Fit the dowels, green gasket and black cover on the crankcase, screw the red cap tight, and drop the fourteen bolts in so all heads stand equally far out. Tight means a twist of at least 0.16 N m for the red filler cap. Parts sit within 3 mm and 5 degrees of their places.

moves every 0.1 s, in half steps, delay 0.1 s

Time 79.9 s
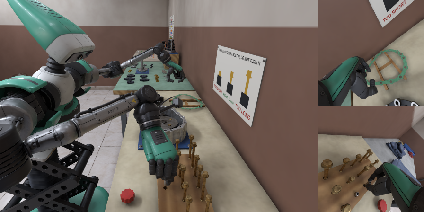C522 R511588349502600496546495411000t515537625i516558626m506544565r490541558l479541553e437550315 L530576528500600500400500495013t517472606i517433607m506456575r490460566l479461560e434563554

R500404516500490500500
R502422538500478500500
R502456557500468500500
R502484569500462500500
R502494569500460500500
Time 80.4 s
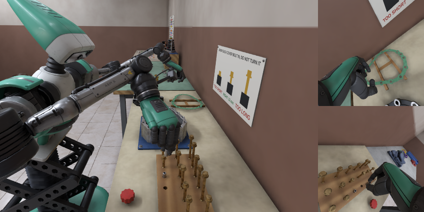C522 R511573360503600496563495422000t515537625i516558626m506545564r490542558l478541552e440545317 L530576528500600500400500495013t517472606i517433607m506456575r490460566l479461560e434563554

R502498572500460500500
R502500569500460500500e512490510
R502500569500460500500
R502498569500460500500
R500500571500460500500
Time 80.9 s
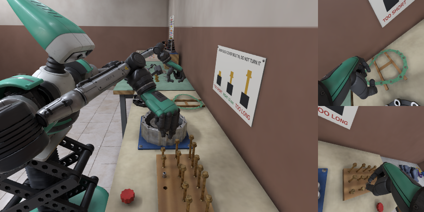C522 R512573377504600497586495449000t515537625i516558626m506545564r490542558l478541552e444543320 L530576528500600500400500495013t517472606i517433607m506456575r490460566l479461560e434563554

R503500571503460500500
R502500569503460500500
R502500569500460500500e516492516
R502498569500460500500e519488518
R503500568500462500500
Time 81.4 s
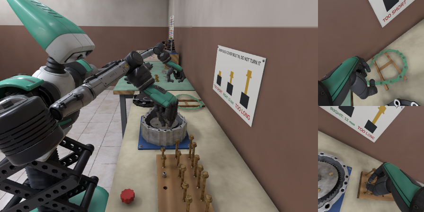C522 R512573395504600498598496481000t515537625i516558626m506545564r490542558l478541552e449541324 L530576528500600500400500495013t517472606i517433607m506456575r490460566l479461560e434564554

R503512565503464500500
R501530558503466500500
R500540537501478498500
R500542518500488500500
R499528504
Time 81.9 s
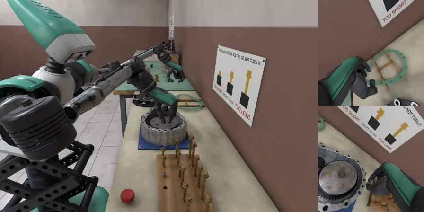C522 R513580407504600500600496505000t515537625i516558626m506545564r490542558l478541552e453544327 L530576528500600500400500495013t517472606i517433607m506456575r490460566l479461560e434563554

hold
R498500499
hold
hold
R497504500
R496508499
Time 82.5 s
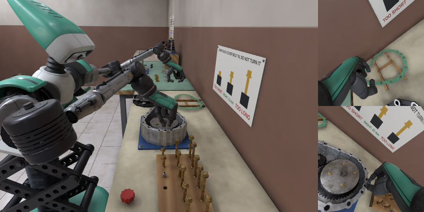C522 R513582407504600500600496505000t515537625i516558626m506545564r490542558l478541552e453544327 L530576528500600500400500495013t517472606i517433607m506456575r490460566l479461560e434563554

R494508498
R496506499
R500506500
R500506500
R500506500
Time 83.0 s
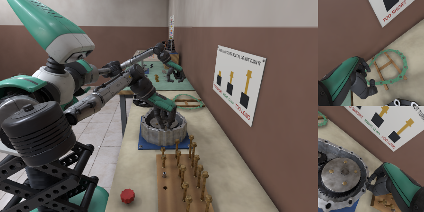C522 R512584407504600500600496505000t515537625i516558626m506545564r490542558l478541552e452545326 L530576528500600500400500495013t517472606i517433607m506456575r490460566l479461560e434563554

hold
R500506500
hold
Rt502508498r500501500
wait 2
Rt501504499i501496499
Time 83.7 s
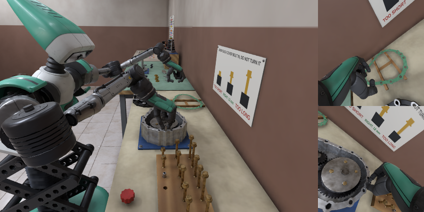C522 R512584407504600500600496505000t515537625i516558626m506545564r490542558l478541552e453546326 L530576528500600500400500495013t517472606i517433607m506456575r490460566l479461560e434563554

Rt499500500i500499500r500499500
Rt500499500i500501500
Rt500498500i500502500
Rt500498500
Rt500498500i499503500
Rt500494499i499506499m500500502r500500502l500499502
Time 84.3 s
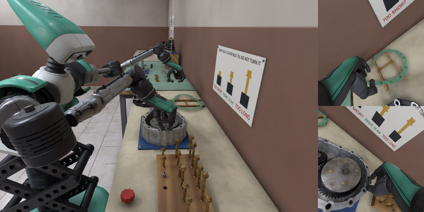C522 R512585407504600500600496505003t514534625i516560626m506545564r490541558l478541552e453546326 L530576528500600500400500495013t517472606i517433607m506456575r490460566l479461560e434563554

Ri499505499m500497504r500500504l500500503
Ri500503500m500498505r500499503l500499504
Rm500500503r500500502
Rt501500500m500500502r500500502
Rm500500502r500500502l500500502
R498484499m500500502r500500502
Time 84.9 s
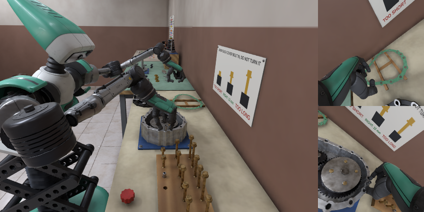C522 R512585407504600500600496505010t515529624i515565626m507543570r490541562l478540556e453546326 L530576528500600500400500495013t517472606i517433607m506456575r490460566l479461560e434563554

R498458499m500500502r500500502e497480503
R500446484501508498500m500500502r500500502l501500501e490476497
R498458456500522500500m500500502
R497480432500534500500m500500502r500500502
R498490419500538500500r500499501l500499501
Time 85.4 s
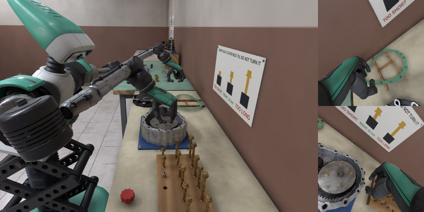C522 R512576401504600500600496496010t515529624i515565626m507543573r490541565l479540558e449543324 L530576528500600500400500495013t517472606i517433607m506456575r490460566l479461560e434563554

R497498416500540500500m500501501
R497500416499540502500
R497500416497540500500
R499498418498540499500e473504480
R499500418500540500500e474504481
